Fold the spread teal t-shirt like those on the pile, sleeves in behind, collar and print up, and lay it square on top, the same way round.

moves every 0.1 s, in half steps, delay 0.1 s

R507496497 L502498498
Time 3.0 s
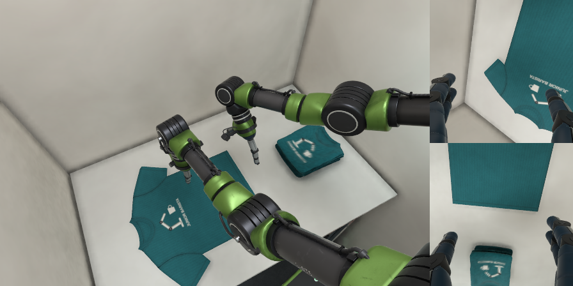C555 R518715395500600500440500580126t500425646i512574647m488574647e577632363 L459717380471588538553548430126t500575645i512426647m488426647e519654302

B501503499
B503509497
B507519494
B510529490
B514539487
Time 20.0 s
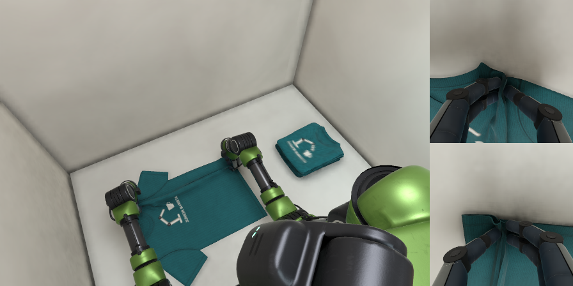C555 R508773412501600498564498423004t500492646i512514646m488513647e555721321 L412772364500600498479502598002t500511645i512492647m488492647e455721271

Rt500506499i500496500m500495500 Lt500501500i500506500m500506500
Rt500502499i500495500m500494500 Li500507499m500506499
Ri500494500m500493499 Li500503499m500507499
Rm500498499 Lt500485494i500510495m500510495
Ri500493499 Lt500473486i500519489m500518489
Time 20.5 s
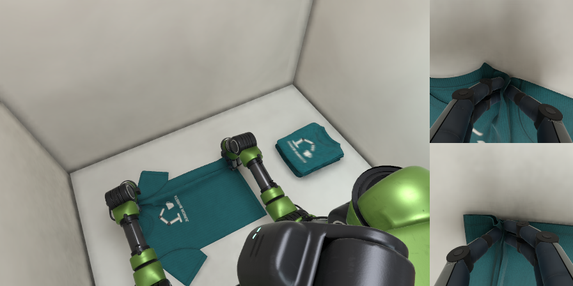C555 R508772412501600498564498423002t500491647i512510647m488510648e555721321 L412772364500600498479502598000t500513646i512496647m488496647e455721271

Ri500497499m500497499 Lt500465478i500526484m500525484
Rt500516492i500489495m500487495 Li500526484
Rt500527484i500480490m500477490
Rt500534476i500474485m500472484
Rt500533477m500472485
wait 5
R502500498502500500500 L500500498502500500500
R502494498504500501500 L500494498504500501500
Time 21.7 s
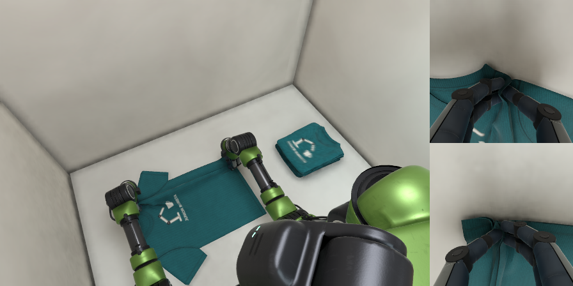C555 R508773412501600498564498423000t500493645i512507646m488509647e555721321 L412773364500600498479502598000t500510645i512496647m488497646e455721271

R502486498 L500486498
R500476500 L500476500
R500466502 L500466500
R499460504 L500460502
R499454506 L497454503
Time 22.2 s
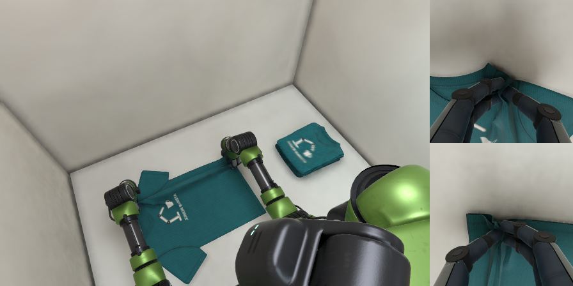C555 R508768412500600500564500423000t500494645i512507646m488508646e555721320 L412768365500600500479500598000t500510645i512496647m488497646e455722271

R499450506 L497450505
R496448507 L496448509
R496448507 L494448509
R496450509 L494450509
R496452511 L494452509
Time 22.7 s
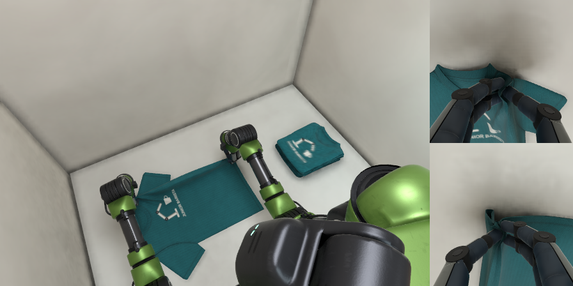C555 R508760414500600500564500423000t500494645i512507646m488508646e554720323 L412760366500600500479500598000t500510645i512496647m488497646e454720274

R496456511 L496454509
R496460509 L496460509
R497472505 L497472505
R499482504
L500492500
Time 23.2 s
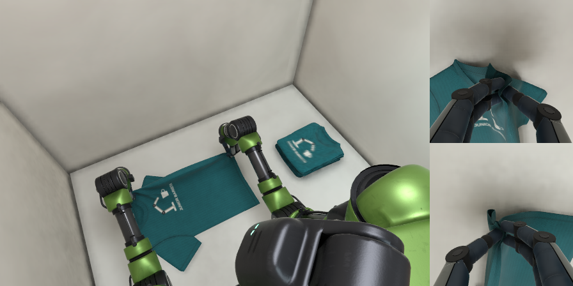C555 R506752416500600500564500423000t500494645i512507646m488508646e552719326 L411752368500600500479500598000t500510645i512496647m488497646e452719277

hold
hold
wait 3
R500490500 L498490500
R500480502 L497480503
R497468505 L497468505
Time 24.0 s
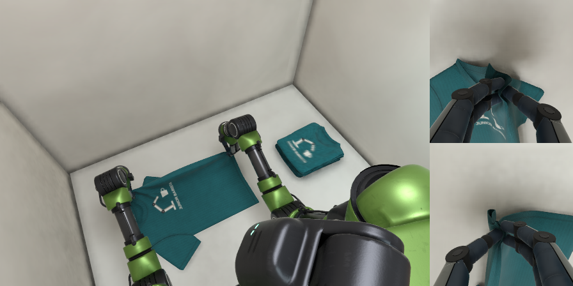C555 R506751416500600500564500423000t500494645i512507646m488508646e552718327 L410751369500600500479500598000t500510645i512496647m488497646e452719277

R496460509 L496460507
R496454511 L494454509
R496448511 L494448511
R495444513 L491444512
R495440515 L493440515
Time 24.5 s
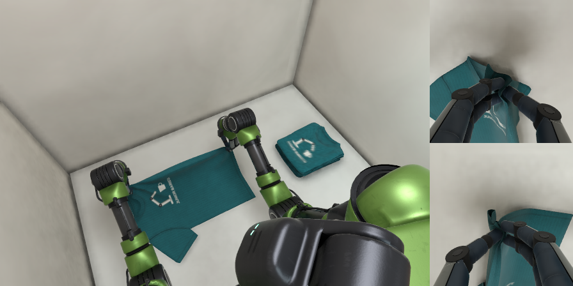C555 R506743418500600500564500423000t500494645i512507646m488508646e550716331 L409743371500600500479500598000t500510645i512496647m488497646e450717281

R492436517 L490436516
R492434519500500502500 L490434518
R492430521 L490430520
R491428523 L490428520
R491426523 L489426522
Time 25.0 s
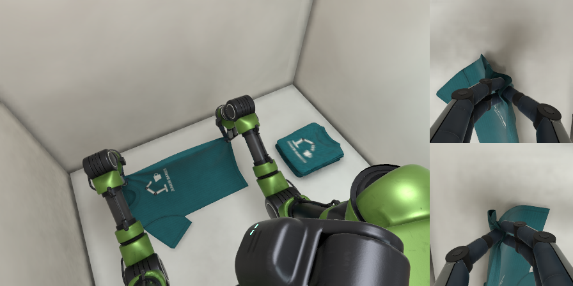C555 R504729423500600500564500423000t500494645i512507646m488508646e547712338 L407729375500600500479500598000t500510645i512496647m488497646e446712289

R489424524 L487424524
R488424526 L486424526
R488422528 L486422526
R488424528 L486424526
R488424528 L484424527
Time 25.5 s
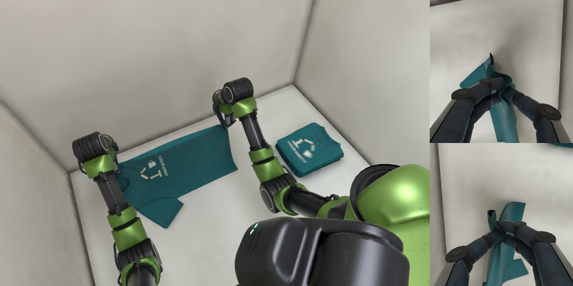C555 R501715428500600500564500423000t500494645i512507646m488508646e543704348 L404715380500600499479500598000t500510645i512496647m488497646e442705298

R487424530 L484424529
R486426530 L484424529
R485428532 L486428530
R485430532 L485430532
R485432532 L485434532
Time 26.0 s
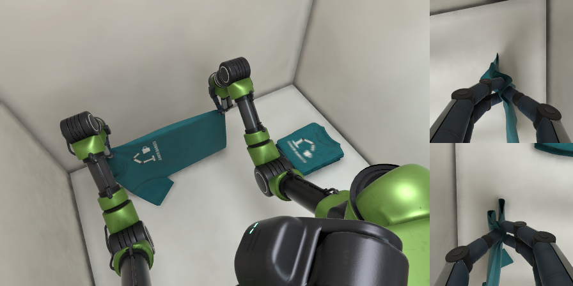C555 R498701435500600499564500423000t500494645i512507646m488508646e539694357 L401701387500600499479501598000t500510645i512496647m488497646e437695306

R485436532 L483436531
R485440532 L483438531
R485442532 L483442531
R486446530 L486446530
R487450530 L486452528
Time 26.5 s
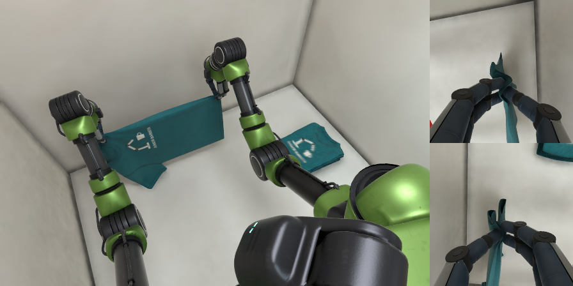C555 R495689441500600499564500423000t500494645i512507646m488508646e536684364 L398689393500600499479501598000t500510645i512496647m488497646e433684314

R488456528 L486456526
R489460524 L487460524
R492464521 L489464522
R492470517 L492470519
R496478511 L496478511
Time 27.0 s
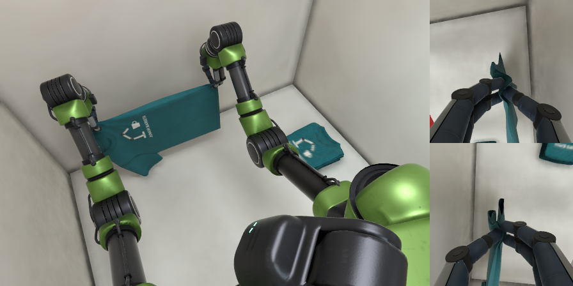C555 R493682446500600499564500423000t500494645i512507646m488508646e534675368 L395682398500600499479501598000t500510645i512496647m488497646e431676318

hold
hold
hold
hold
hold
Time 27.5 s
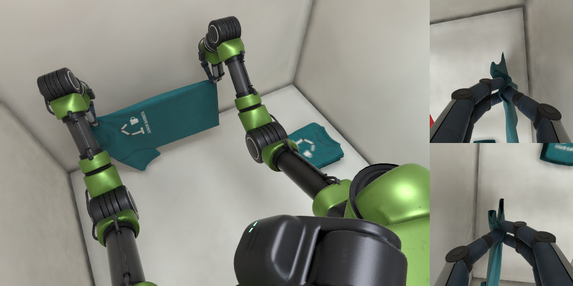C555 R492680448500600499564500423000t500494645i512507646m488508646e533674369 L395681400500600499479500598000t500510645i512496647m488497646e431674319

hold
hold
hold
hold
hold
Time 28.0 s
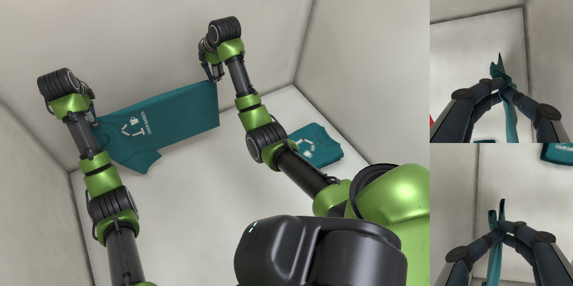C555 R492680448500600500564500423000t500494645i512507646m488508646e533674369 L395681400500600500479500598000t500510645i512496647m488497646e431674319

hold
hold
hold
hold
hold
hold
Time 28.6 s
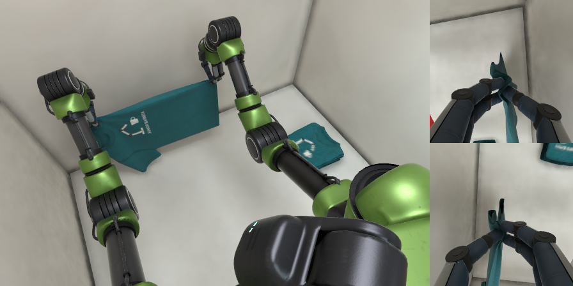C555 R492680448500600500564500423000t500494645i512507646m488508646e533674369 L395681400500600500479500598000t500510645i512496647m488497646e431674319

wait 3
L501498496
R504502491 L504500491
R510504482 L508504481
R514508474 L512506474
R517508469 L515508468
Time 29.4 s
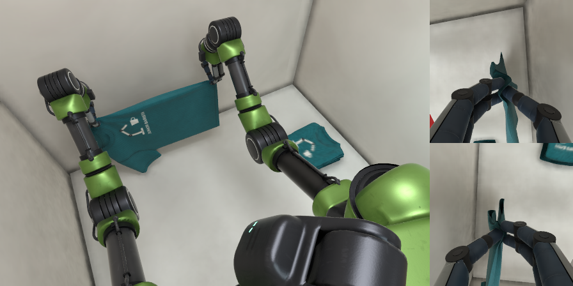C555 R493681447499600500564500423000t500494645i512507646m488508646e534676368 L396681398500600500479500598000t500510645i512496647m488497646e431676318

R517510467 L515510466
R518512465 L518514465
R518516463 L518516463
R519518461 L519518461
R519522459 L519520459
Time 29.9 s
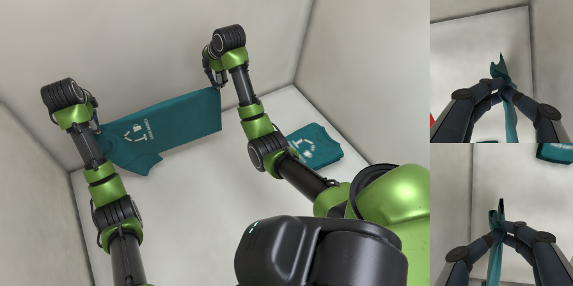C555 R496684440499600500564500423000t500494645i512507646m488508646e535683365 L399684391500600500479500598000t500510645i512496647m488497646e433683314

R521524457502500500500 L519524459502500500500
R521528457 L519528457
R521532457504500501500 L521534457504500501500
R521538457504500501500 L522538456505500503500
R522542456505500503500 L522542456505500503500
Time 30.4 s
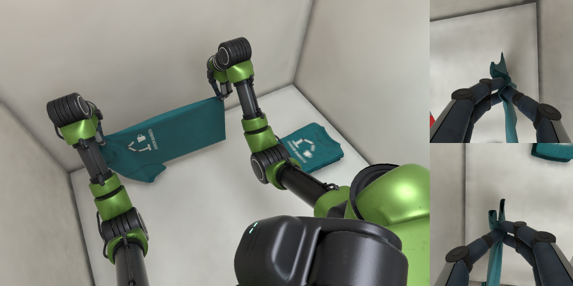C555 R499689432499600502564502423000t500494645i512507646m488508646e538692358 L402689384499600501479499598000t500510645i512496647m488497646e436693308

R522544456505500503500 L522542456507500504500
R524544454507500504500 L522544454505500503500
R524546454507500504500 L523546452505500503500
R525546452 L523548452505500503500
R525548452505500503500 L523548452505500503500
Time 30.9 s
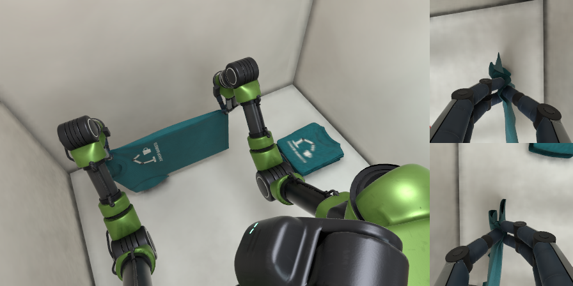C555 R503698424497600506564507423000t500494645i512507646m488508646e543704348 L406698376497600506479494598000t500510645i512496647m488497646e441704298

R523548450505500503500 L523548452505500503500
R525550450505500503500 L525550450505500503500
R525552450506500501500 L525550450508500502500
R525552450506500501500 L525552448508500502500
R525554448507500504500 L525554448508500502500
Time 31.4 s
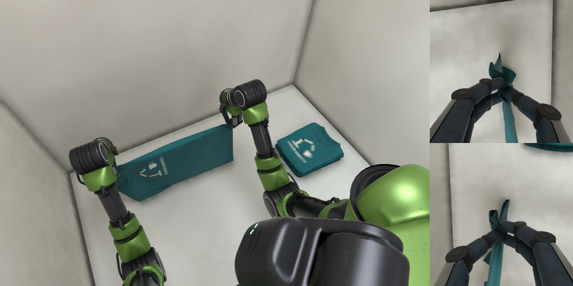C555 R508708415495599510563511423000t500494645i512507646m488508646e549714336 L411708367495599510480489597000t500510645i512496647m488497646e447714286

R525554448507500504500 L525554448505500503500
R525554448507500504500 L525554448505500503500
R525554448507500504500 L525554448507500504500
R525554448507500504500 L525556448507500504500
R526556446507500504500 L526556446507500504500
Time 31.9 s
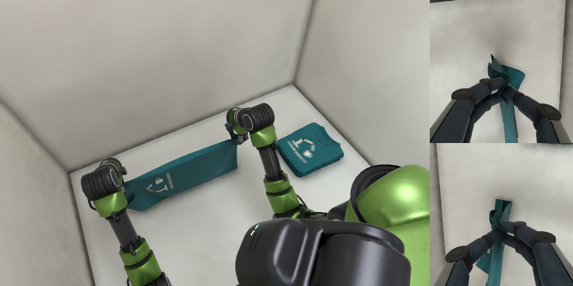C555 R513720404492598515563517424000t500494645i512507646m488508646e556722320 L416720356493599515480483597000t500510645i512496646m488497646e455722270

R526556446507500504500 L526554446507500504500
R526554446507500504500 L526554446509500504500
R525554448509500504500 L525554448509500504500
R525554448509500504500 L525554448509500506500
R525554448509500504500 L525554448509500506500
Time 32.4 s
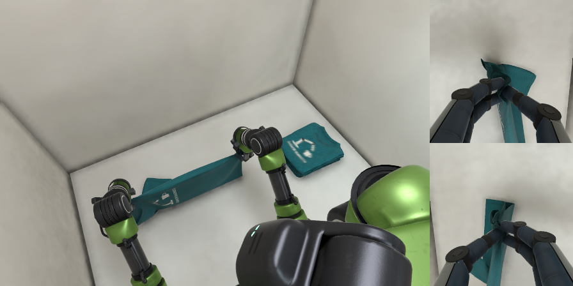C555 R518731394490597521563523425000t500494645i512507646m488508646e564726302 L421731346490597521480477595000t500510645i512496646m488497646e464726252

R525554448509500504500 L525554448509500504500
R525554450509500506500 L525554450509500504500
R525554450509500504500 L525554450509500504500
R525554452509500504500 L523554452509500504500m500523486
R524552454511500504500 L523552452509500506500t500469480
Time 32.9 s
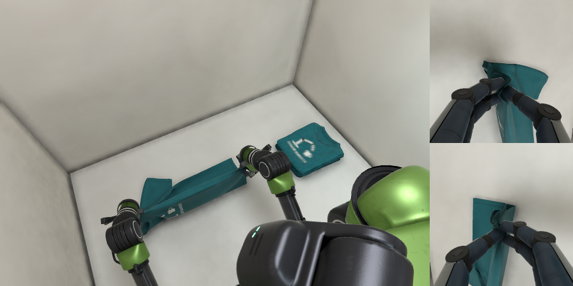C555 R522742384487595527562529427000t500494645i512507646m488508646e572726283 L425742337487595527481471594000t500510645i512496646m488497646e474726234

R524552454511500506500 L522552454511500506500
R522552456511500506500 L522552456511500506500
R522550456509500504500 L522550456511500504500
R521550457509500504500 L521550457509500504500
R521548457509500504500 L521548457509500504500
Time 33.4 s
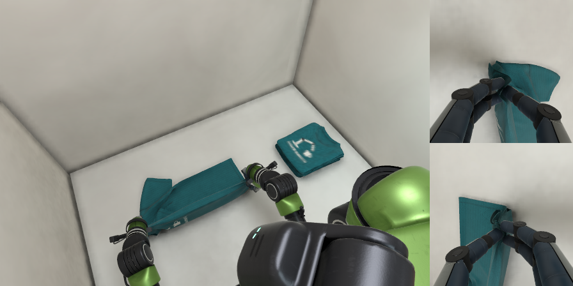C555 R526751377484593533561535429000t500494645i512507646m488508646e579723267 L429751329484593533482465592000t500510645i512496646m488497646e483723219

R521546459509500504500 L519546459509500504500
R519544461509500504500 L519544461509500504500
R518544463509500504500 L516542463509500504500
R518542465507500504500 L516542464507500504500
R517540467507500504500 L515540466507500504500
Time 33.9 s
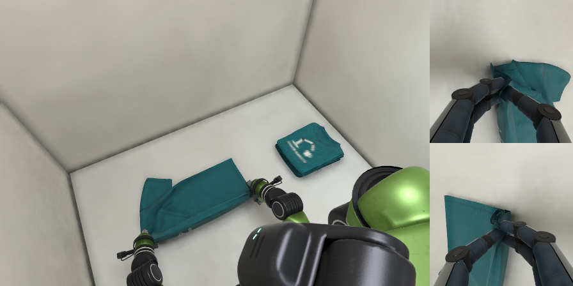C555 R529760369482590538560541432000t500494645i512507646m488508646e583718255 L433760321482590538483459589000t500510645i512496646m488497646e489718209

R517538469507500504500 L515538468505500503500
R514534470 L514534470505500503500
R514530470503502503500 L514530470
R514526472 L514526470
R514520472 L514520472
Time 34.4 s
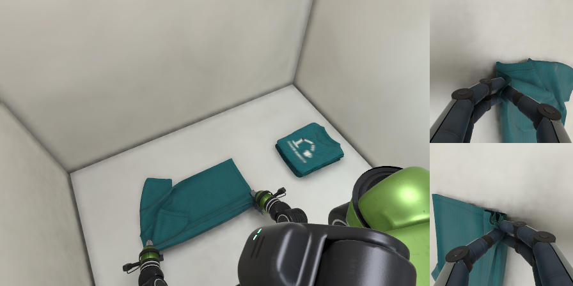C555 R532767363480589542559545433000t500494645i512507646m488508646e586714248 L436767315480589542484455588000t500510644i512496646m488497646e493714203

R514516474 L514518474
R511514476 L511514476
R510510484
L504504491
R503502497
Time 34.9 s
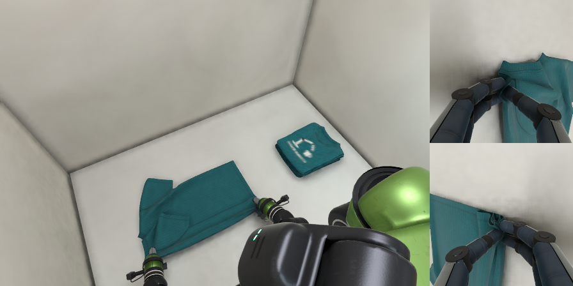C555 R534770359480588542558545433000t500494645i512507646m488508646e587712245 L438770311480589542484455588000t500510644i512496646m488497646e496712200

hold
hold
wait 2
R500500502 L500500502502500500500
hold
hold
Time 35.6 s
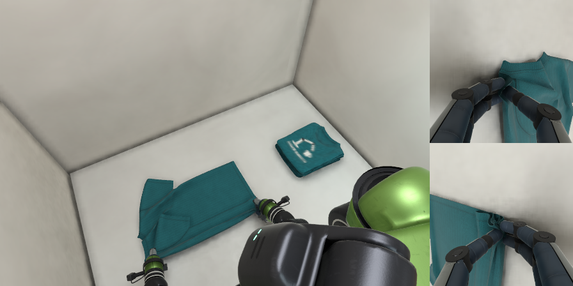C555 R535770359480588542558545433000t500494645i512507646m488508646e587712245 L438770311480588542484454588000t500510644i512496646m488497646e496712200

L500500502
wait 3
Rt500528482i500479489m500478488 Lt500472483i500521487m500519488
Rt500510493i500494496m500493495 Lt500489493i500505495m500503496
Rt500488499i500512500m500511499 Lt500509500i500485500m500484501
Rt500480501i500519501m500518501 Lt500517501i500479500m500478501
Rt500478501i500520501m500519501 Lt500520502i500477501m500477501
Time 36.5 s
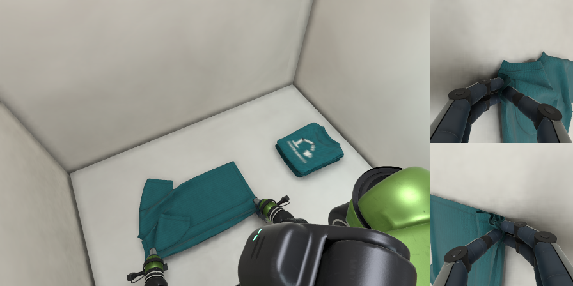C555 R535770359480588542558545433006t500489644i512511645m488512645e587712245 L438770311480588542484454588005t500512643i512490645m488490645e496712200

Rt500486501i500512501m500512501 Lt500513502i500486501m500486501
Rt500496500i500504500m500504500 Lt500504500i500495500m500495500
hold
Lt500499500i500501500m500498501
R498500500m500502501 L500500500
R498498500 L500498500m500497501
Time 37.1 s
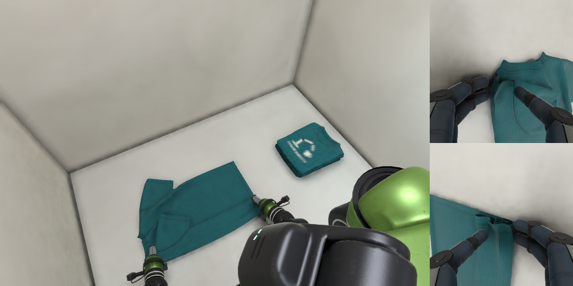C555 R535770359480588542558545433036t500473645i512526646m488525646e587712245 L438770311480588543484454587036t500527645i512474646m488475646e496712200

Rm500503501 L500498498
R500498498
R502496498 L502498498
R503496497 L503496497
R503494497 L503492497m500498501
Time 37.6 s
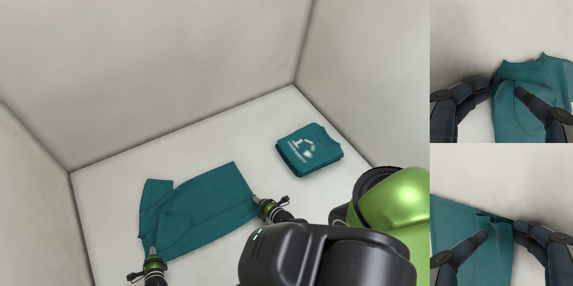C555 R535770359480588542559545433037t500473645i512526646m488527647e587712244 L438770311480588542484454588036t500527645i512474646m488474647e496711199

R503490495m500499500 L503490495m500499500
R503486495 L504486493m500501500
R504480493 L504482493498500500500
R504476491498498500500 L504476491496500499500
R504472491497498497500 L504472491
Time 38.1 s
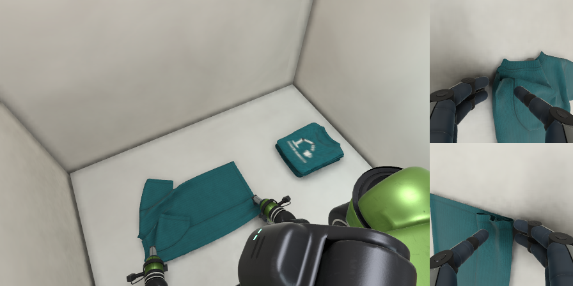C555 R535767357480589542559545433037t500473645i512526646m488526647e587711243 L439767309480589542484455588036t500527645i512474646m488473647e497710198

R504470491495500497500 L504468491495500497500
R504466493493500496500 L504466493493500496500
R503462495491500496500 L501462494491500496500
R502466498493500496500 L501468496493500496500
hold
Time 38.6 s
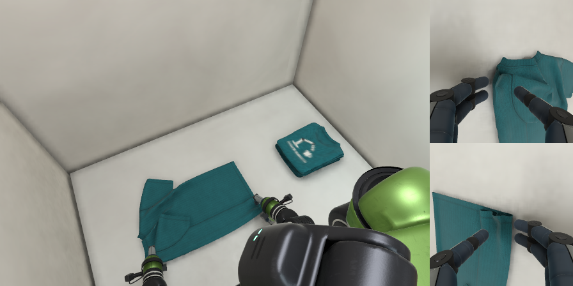C555 R536760356482591538560541431036t500473645i512526646m488526647e587710242 L439760308482591538484459590036t500527645i512474646m488474647e497710197

L500490500
hold
hold
hold
R497492505496500499500 L496488509496500499500
